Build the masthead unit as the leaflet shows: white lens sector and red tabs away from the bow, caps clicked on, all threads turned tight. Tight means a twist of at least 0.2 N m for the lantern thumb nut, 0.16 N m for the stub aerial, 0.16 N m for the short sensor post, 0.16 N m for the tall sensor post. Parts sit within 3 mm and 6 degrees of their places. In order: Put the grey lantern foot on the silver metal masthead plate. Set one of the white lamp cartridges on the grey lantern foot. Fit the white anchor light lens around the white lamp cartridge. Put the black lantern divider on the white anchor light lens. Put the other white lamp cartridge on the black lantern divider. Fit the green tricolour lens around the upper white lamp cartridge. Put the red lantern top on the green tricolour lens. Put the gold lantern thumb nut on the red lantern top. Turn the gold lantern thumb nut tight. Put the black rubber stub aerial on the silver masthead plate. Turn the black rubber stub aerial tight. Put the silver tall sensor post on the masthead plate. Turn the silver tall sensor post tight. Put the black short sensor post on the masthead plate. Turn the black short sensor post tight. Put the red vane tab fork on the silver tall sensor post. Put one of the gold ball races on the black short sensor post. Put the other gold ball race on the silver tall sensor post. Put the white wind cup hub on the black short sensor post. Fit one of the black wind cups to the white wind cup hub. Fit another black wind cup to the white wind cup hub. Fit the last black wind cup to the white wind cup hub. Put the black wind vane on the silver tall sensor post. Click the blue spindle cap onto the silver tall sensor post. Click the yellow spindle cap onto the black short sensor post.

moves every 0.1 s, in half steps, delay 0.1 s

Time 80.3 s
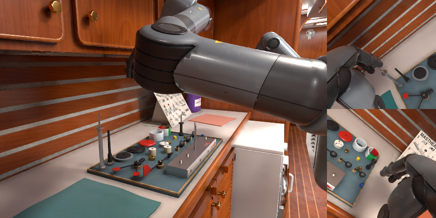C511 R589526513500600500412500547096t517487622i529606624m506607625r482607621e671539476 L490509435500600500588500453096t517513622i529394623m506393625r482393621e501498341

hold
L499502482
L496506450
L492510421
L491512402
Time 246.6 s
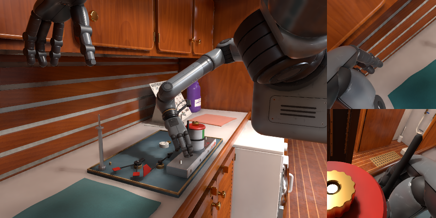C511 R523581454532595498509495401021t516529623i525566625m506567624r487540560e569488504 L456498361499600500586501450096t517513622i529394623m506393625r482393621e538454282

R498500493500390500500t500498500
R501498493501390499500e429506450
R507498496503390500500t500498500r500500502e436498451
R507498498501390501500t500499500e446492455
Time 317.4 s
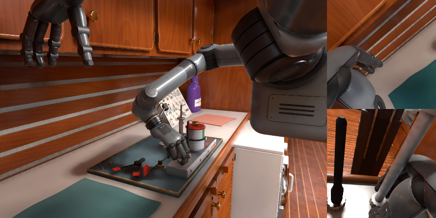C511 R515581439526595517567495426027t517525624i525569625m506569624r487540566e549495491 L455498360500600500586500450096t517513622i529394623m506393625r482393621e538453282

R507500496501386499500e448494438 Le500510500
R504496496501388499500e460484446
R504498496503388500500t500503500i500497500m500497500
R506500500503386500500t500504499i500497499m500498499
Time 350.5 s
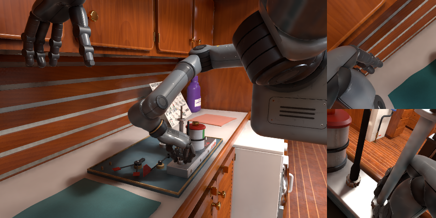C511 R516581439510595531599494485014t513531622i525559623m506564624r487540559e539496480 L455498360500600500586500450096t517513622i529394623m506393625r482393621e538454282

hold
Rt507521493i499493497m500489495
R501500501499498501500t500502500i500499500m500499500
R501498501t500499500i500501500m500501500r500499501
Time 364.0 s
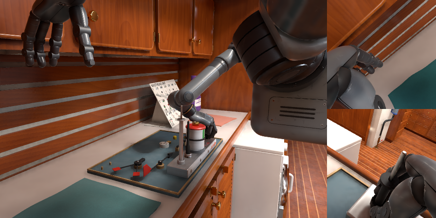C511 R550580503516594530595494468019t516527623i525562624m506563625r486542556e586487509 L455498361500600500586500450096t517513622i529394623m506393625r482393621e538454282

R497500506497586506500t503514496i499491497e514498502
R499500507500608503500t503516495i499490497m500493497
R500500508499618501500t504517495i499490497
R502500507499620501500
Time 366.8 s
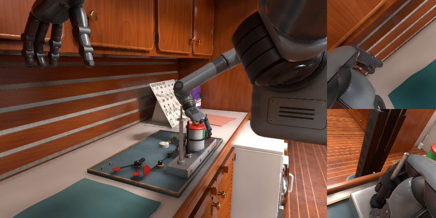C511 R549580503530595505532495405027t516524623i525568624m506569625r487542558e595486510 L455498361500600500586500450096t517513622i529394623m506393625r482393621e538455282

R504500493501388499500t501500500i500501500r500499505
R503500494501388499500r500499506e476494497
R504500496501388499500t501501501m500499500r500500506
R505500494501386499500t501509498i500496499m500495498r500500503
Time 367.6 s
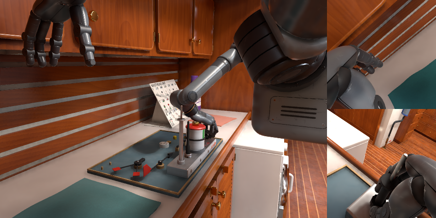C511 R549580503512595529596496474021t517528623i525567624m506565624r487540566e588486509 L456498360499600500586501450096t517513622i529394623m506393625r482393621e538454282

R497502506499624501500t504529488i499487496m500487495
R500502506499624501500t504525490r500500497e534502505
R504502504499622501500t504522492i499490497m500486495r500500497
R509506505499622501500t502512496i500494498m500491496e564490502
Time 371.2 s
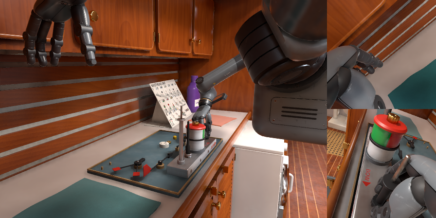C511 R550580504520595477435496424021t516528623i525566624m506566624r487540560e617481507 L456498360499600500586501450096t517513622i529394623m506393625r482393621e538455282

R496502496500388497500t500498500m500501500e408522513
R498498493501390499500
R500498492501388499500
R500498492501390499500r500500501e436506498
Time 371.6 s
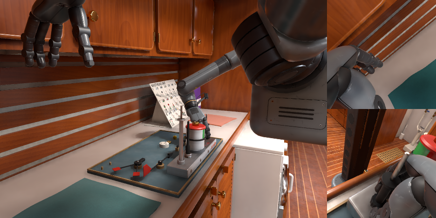C511 R549580504531595499510495401025t516526623i525568624m506567624r487540561e599487510 L455498361500600500586500450096t517513622i529394623m506393625r482393621e538455282

R498500493501388499500t500499500m500501500r500500503
R500500494501388499500t501499500i500501500r500500504
R503500494501388499500m500501500r500500504e479496496
R505498494501390499500r500500503
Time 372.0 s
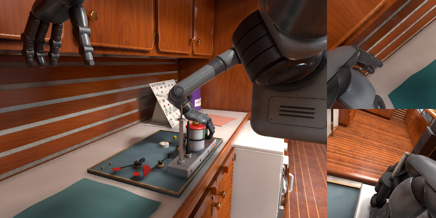C511 R549580503522595522580495440026t516525623i525568624m506568624r487540564e588488510 L455498361500600500586500450096t517513622i529394623m506393625r482393621e538454282

R505498494501414499500
R501500496500456500500
hold
hold
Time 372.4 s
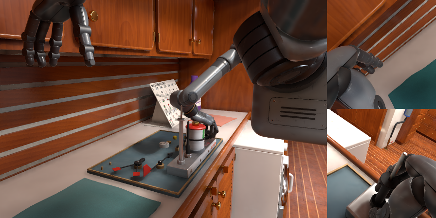C511 R549580503509595530599495486027t517525623i525568624m506568624r487540566e587487509 L456498360499600500586501450096t517513622i529394623m506393625r482393621e538455282

R500500500
R504500498500488500500i500501500
R507500498500464500500t501510498i500496499m500496499r500500499
R504500501500488500500t500502500i500499500m500498500r500500501
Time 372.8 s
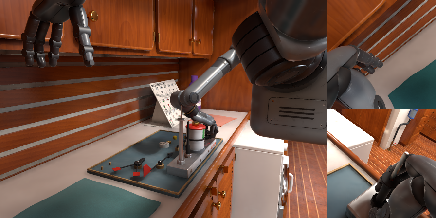C511 R549580503507595531600495493027t517525623i526569624m506568624r487540566e588487509 L455498361500600500586500450096t517513622i529394623m506393625r482393621e538455282

R500500503500552500500t500506499i500498500m500497499r500500501e486500498
R496502504500602500500t502520494i499492498m500492497r500500498
R495502506500618500500t504534486i499485495m500486494
R499502507500622500500t504529488r500500497
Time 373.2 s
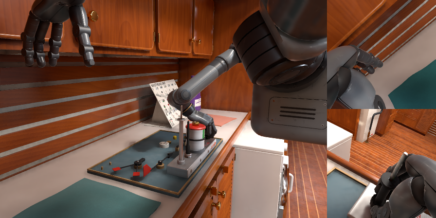C511 R549580503519595526588495453018t516530622i525565624m506565623r487540565e587487509 L455498360500600500586500450096t517513622i529394623m506393625r482393621e538455282

R502502507499622501500t504522493i499490497m500488496r500500497e531502505
R503502506499624501500t505518494i499492498m500489496r500500497
R504502504500624503500t505516495i500494499m500492497r500500497
R506502505501622501500t504512497i500498500m500494498r500500497e582480497
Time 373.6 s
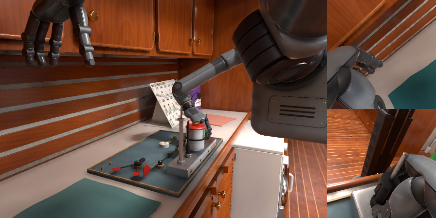C511 R549580504532595501519495402016t515531622i525563623m506564624r487540561e593488510 L455498361500600500586501450096t517513622i529394623m506393625r482393621e538454282

R509504505499622501500t503509498i500500501m500497499e587472491
R510504504500622503500t502504499i500499500m500498499e594468484
R510504504501624501500t499500500m500499500r500500502
R507502501500570500500t499499500i500500499m500500499r500500502
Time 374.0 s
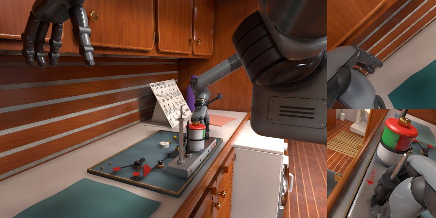C511 R549580504521595477435496424018t516530623i525564624m506565624r487540559e611482508 L455498361500600500586500450096t517513622i529394623m506393625r482393621e538454282

R501502499500474500500t500499500i500501500m500501500
R494506497500406500500t500498500i500502500m500500499
R491504497499382499500t500498500e400534522
R493502496500380497500i500502500e404524512
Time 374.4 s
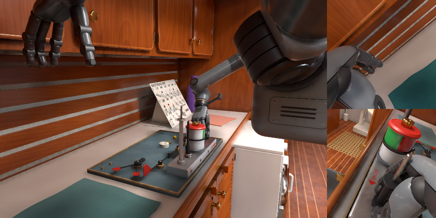C511 R550581504525595482455495411022t515528623i525565624m506567624r487540561e611483508 L455498361499600500586501450096t517513622i529394623m506393625r482393621e538454282

R498498493501378499500e410520506
R500498492501378499500
R500498492501378499500
R500498494501378499500i500498500e455504496
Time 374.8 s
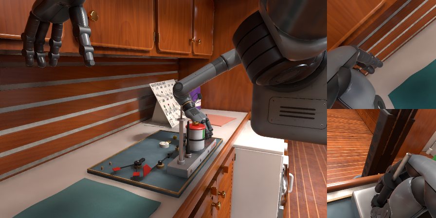C511 R549581503530595509542495409023t515527623i525567624m506567623r487540561e594488510 L455498360500600500586500450096t517513622i529394623m506393625r482393621e538454282

R503500494501378499500
R503500494501380499500t502499501i500499501m500499501r500500506e486494498
R505500494501378499500t503508499m500498500r500500505
R504498496500434500500t503522494i499493498m500491497r500501501
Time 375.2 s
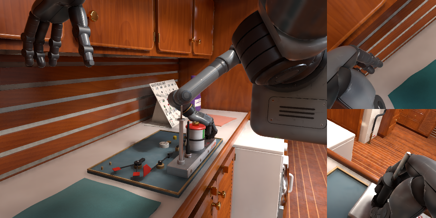C511 R549581503512595529597495476023t516526623i525566624m506567624r487540564e587488509 L455498361500600500586500450096t517513622i529394623m506393625r482393621e538454282

R501500499500528500500t504533487i499486495m500486494r500500497
R497502503500596500500t503526490i499488496m500490496r500500497e490504499
R496502504500620500500t504523492i499491498m500491497r500500497
R499502504501622501500t504518495i500494499m500493498r500500497
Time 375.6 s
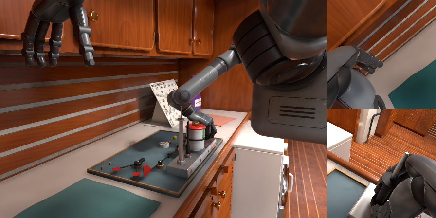C511 R549580503520595525588494453017t515531623i525564623m506564623r487540562e587488509 L455498361500600500586500450096t517513622i529394623m506393625r482393621e538454282

R500502506500622503500t503513496i500495499m500494498e535496503
R503502506500622503500t503509498i500497499m500496499r500500497
R504502507501622501500t502507499i500499500m500498500
R504502507501624501500t502505499i500499500m500499500r500501498
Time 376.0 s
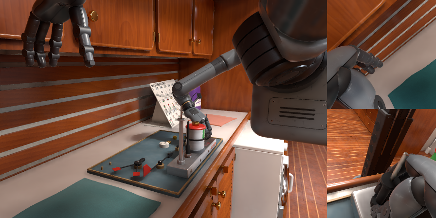C511 R549580504532595501519495402018t516530623i525564624m506564624r487540559e593488510 L455498361500600500586500450096t517513622i529394623m506393625r482393621e538455282

R506502505500624503500t502504499i500501500m499500500r500502499e593472491
R509502505500622503500t501502500r500501500e598464483
R510502504501624501500t499500500i500499500r500499501e602458472
R507500501500570500500t500499500i500499500m500500499e562476481
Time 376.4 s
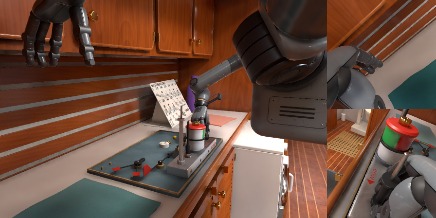C511 R549580504521595477435496424020t516529624i525566624m506565624r487542558e611483508 L455498361500600500586500450096t517513622i529394623m506393625r482393621e538454282

R499500499499474501500t500498500i500501500m500501500
R494502497500406500500t500497500
R491502497499384499500i500502500m500500499e406530519
R493500496500380497500i500500499e404524512
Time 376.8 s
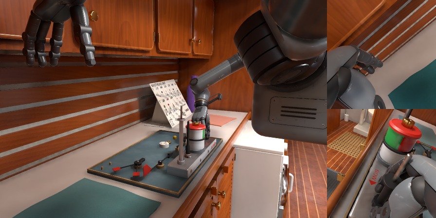C511 R550581504526595482456495410024t516527624i525567624m506567624r487541559e611484509 L456498361499600500586501450096t517513622i529394623m506393625r482393621e538454282

R496498493501380499500i500499500e417518504
R501498490501380499500e426512500
R503498491501378499500m500500501e440506496
R500500494501378499500t500499500r500500502e457504496
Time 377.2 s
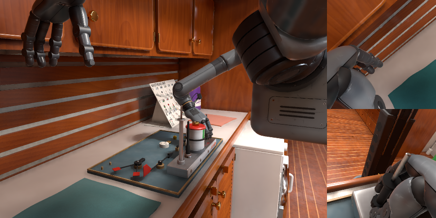C511 R550581503530595508541495409025t516526624i525567624m506567623r487541559e593488510 L455498360499600500586501450096t517513622i529394623m506393625r482393621e538454282

R500500494501378499500t501499500i500501500m500501501r500500504
R503500494501380499500t501501500r500500508e486492498
R507500496500378500500t501509498i500497499m500497499r500500505
R504498496500432500500t502519495i499491498m500492497r500500501
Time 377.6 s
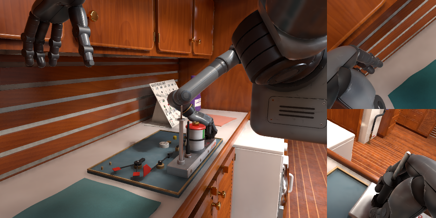C511 R549581503513595529597494476025t517526624i525567624m506568624r487540565e587488509 L455498361500600500586500450096t517513622i529394623m506393625r482393621e538454282

R500498497501528501500t503528490i499486496m500487495r500500497
R499502501501596501500i499489497
R497502503500620500500t503524491r500500497e500504500
R497502503499622501500t503520493i499493498m500491497r500500497
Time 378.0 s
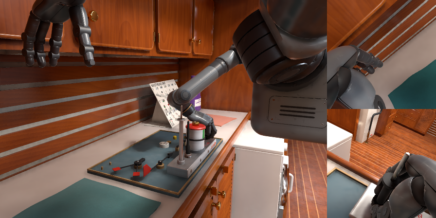C511 R549581503520595526588495452017t516531623i525563623m506565623r487540563e587488509 L455498361500600500586500450096t517513622i529394623m506393625r482393621e538454282

R500500503500622503500t503516495i500495499m500493498
R502502504500620503500t502513497i500496500m500495499r500500497e551494504
R502502504500622503500t501509498i500498500m500497499
R503502506501620501500t501507499i500499500m500498500r500501498
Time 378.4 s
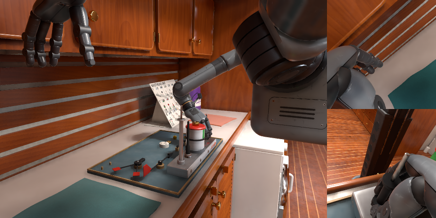C511 R549580504532595501518495402018t517530623i525563624m506565624r487540559e594488510 L455498361499600500586501450096t517513622i529394623m506393625r482393621e538455282

R504502504501622501500t501505499i500501500m500499500e590474491
R506502505501622501500t501503499i500500499
R506502505502622504500t500501500i500499500m500499500r500499501
Rt500499500i500499500m500500499
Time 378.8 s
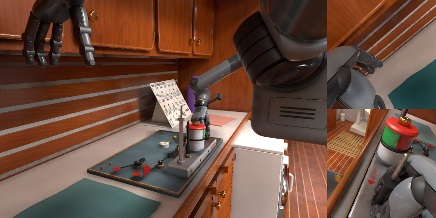C511 R549580504522595476435496424020t517529623i525565624m506566624r487541558e612483508 L455498361500600500586500450096t517513622i529394623m506393625r482393621e538455282

R500500500501480501500t500499500i500501500m500501499
R494502497500414500500t500497500i500501500m500501499e429524521
R491504497499390499500t500497500i500502500m500502500
R494502497500388497500m500501500
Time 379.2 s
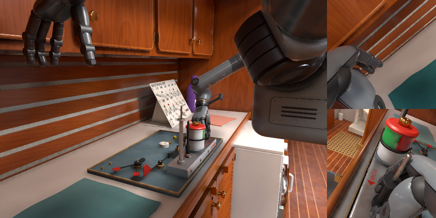C511 R550581504524595481451495413024t517527624i525566624m506568624r487540559e612483508 L456498360499600500586501450096t517513622i529394623m506393625r482393621e538455282

R498500493501390499500m500499500e417520507
R500498492501388499500
R501498493501386499500t500499500m500499500r500500502
R501500493501388499500i500501500m500501501r500500505e452502496
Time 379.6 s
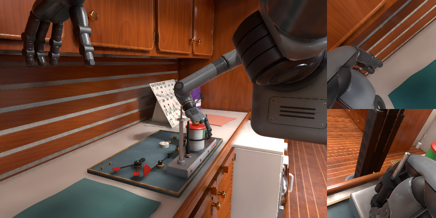C511 R549581503531595504530495405025t517526623i525567624m506568624r487540559e595488510 L456498360499600500586501450096t517513622i529394623m506393625r482393621e538454282

R500500494501388499500r500500505
R501498496501388499500r500500505
R505498494500388500500e489492498
R505498494500410500500r500500502
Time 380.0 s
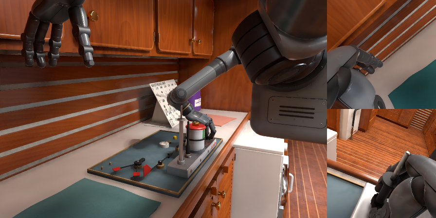C511 R549581503518595526590494456027t516525623i525568624m506569625r487540565e588489509 L455498361500600500586500450096t517513622i529394623m506393625r482393621e538454282

R503498497500454500500
Rr500500501
hold
R500502500
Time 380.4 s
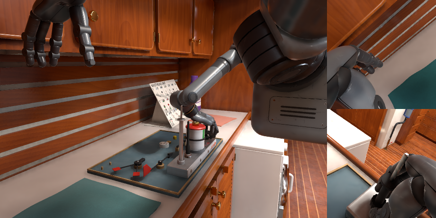C511 R549581503510595530599495486027t516525623i525568624m506569625r487540566e588487509 L456498361500600500586501450096t517513622i529394623m506393625r482393621e538454282

hold
R501500499501496501500t500503500i500498500m500497500
R503500497501476501500t501504499m500498499
R503500497500464500500t502516496i499493498m500492497r500500498
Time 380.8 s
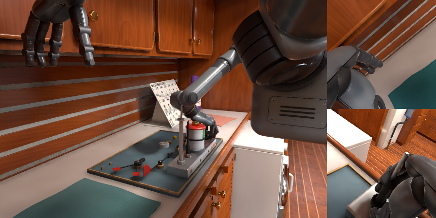C511 R549581503508595530599495489025t517526623i525567624m506567625r487540567e588487509 L455498361500600500586500450096t517513622i529394623m506393625r482393621e538454282

R500500500500516500500t500501500i500499500m500499500r500501500
R497500503501582501500t500510498i500495499m500495499r500500498
R496500504500614500500t502520494i499491498m500491497r500500497
R497500506499620501500t503523492i499490497m500490496e510500501
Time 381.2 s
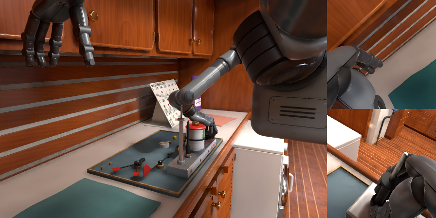C511 R549581503516595528593496463019t516529623i525565624m506564624r487540565e588488509 L455498360500600500586501450096t517513622i529394623m506393625r482393621e538454282

R499502504499622501500t503520494m500491497r500500497
R500500506500622503500t503515496i499493498m500493498r500500497
R503500506500622503500t503511497i500495499m500495499e557492504
R504502507499622501500t502508498i500497499m500497499r500500497
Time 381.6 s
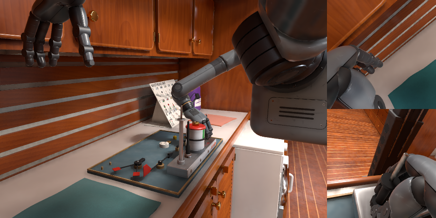C511 R549581503531595505529496404017t516530623i525564624m506563624r487540561e593488510 L455498361500600500586500450096t517513622i529394623m506393625r482393621e538455282

R506502505499624501500t502506499i500498500m500498499
R507502504500622503500t501504500i500499500m500499500
R510502504500622503500t500502500i500499500r500500501e600464478
R509500503500604503500t500500499i500500499m500501500e584464475
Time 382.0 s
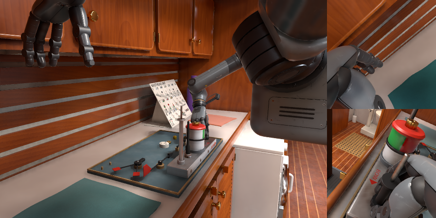C511 R549581504523595479443496418019t516529624i525565624m506564624r487540559e610484509 L455498361500600500586500450096t517513622i529394623m506393625r482393621e538455282

R504502501500522500500t500499500i500501500e517490494
R499502499500434500500t500498500i500502500m500501500
R493504496500388497500t500497500i500502500m500500499
R493502496500380497500e402530517
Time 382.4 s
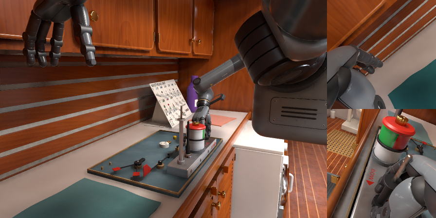C511 R550581503523595480446495416023t516527623i525567624m506567625r487540560e614482508 L456498360499600500586501450096t517513622i529394623m506393625r482393621e538455282

R494500495501378499500i500499500e407522509
R498498493501378499500i500499500m500501500r500500501e418520503
R501498490501378499500i500500501r500500503
R500498492501378499500i500501500m500501500r500500503e449504496
